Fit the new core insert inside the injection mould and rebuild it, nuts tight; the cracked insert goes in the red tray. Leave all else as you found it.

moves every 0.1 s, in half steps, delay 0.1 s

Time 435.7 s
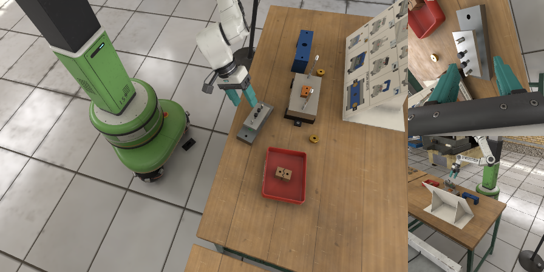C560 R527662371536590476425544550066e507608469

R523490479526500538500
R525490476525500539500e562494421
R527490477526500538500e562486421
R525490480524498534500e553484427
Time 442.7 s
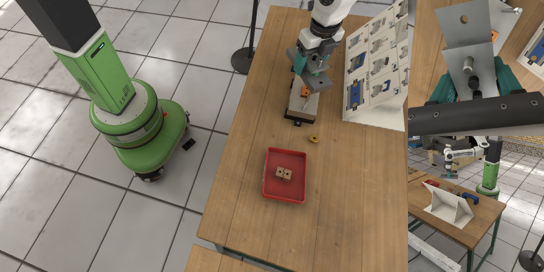C560 R572638383500600500598500519056e537569458

R523484512500542500500e504486498
R521486511500542500500e503488499
R521488511500542500500e503488499
R521490511501542498500e503490499
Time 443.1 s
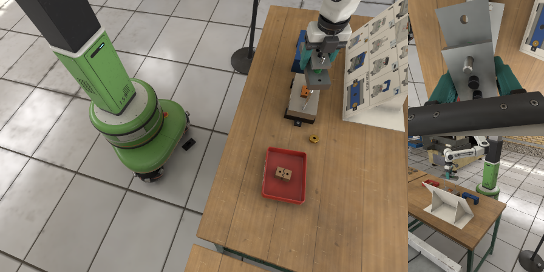C560 R576638385500600500599500488056e538567457

R521496511499540497500e503492499
R513508506498526499500e502500497
R505518503e500508496
R498510499e500508496
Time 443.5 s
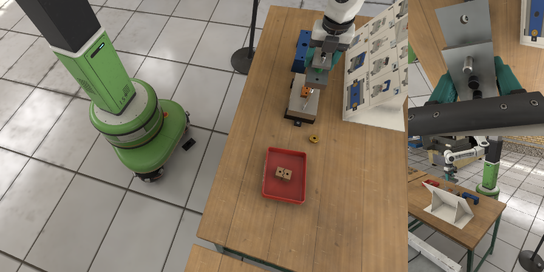C560 R580642387500600499595500469056e538569457

Re501500498
hold
R499486502
hold
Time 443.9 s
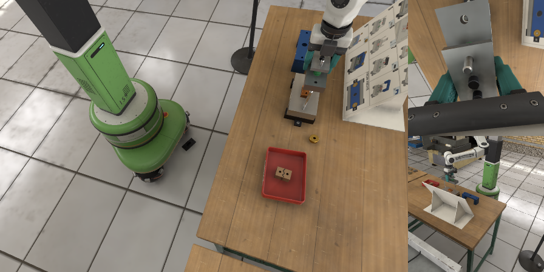C560 R580643387500600499595500469056e538569457

R497490501500502500500
R498492499
R498496499502502501500
R500494500
